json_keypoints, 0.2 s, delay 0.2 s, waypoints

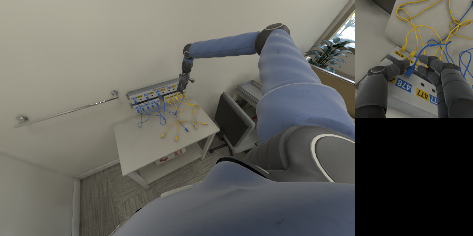R 887 -480 241, 20 1 -98, -50 86 -9, 19, tips 0 -21 176, 15 20 178, -15 20 178. Base. Head -27 51. Camera 126 -43 921, 56 -28 -78, -45 -89 0
{"arm": {"points": [863.1, -481.5, 358.9, 896.2, -497.1, 242.9, 877.0, -463.8, 239.4], "thumb": [0.0, -20.9, 176.5], "index": [15.2, 20.4, 177.7], "middle": [-15.2, 20.0, 178.1]}, "base": [0.0, 0.0, 0.000], "head": [-0.470, 0.889]}

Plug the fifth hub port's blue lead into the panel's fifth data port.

{"arm": {"points": [861.0, -481.3, 357.8, 896.2, -496.9, 242.4, 875.7, -463.3, 238.4], "thumb": [0.0, -21.4, 176.5], "index": [15.2, 20.4, 178.7], "middle": [-15.2, 19.9, 178.0]}, "base": [0.1, 0.0, 0.001], "head": [-0.456, 0.888]}
